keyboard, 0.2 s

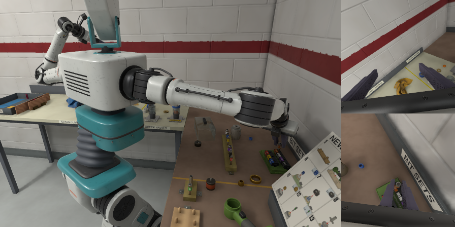R 482 492 817, 38 83 40, 73 0 -68, 21. L -406 96 1344, 47 45 76, 75 24 -61, 128. Base. Camera 564, -1 38 92, 100 2 0

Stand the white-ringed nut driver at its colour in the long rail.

R> a2 r6 w1
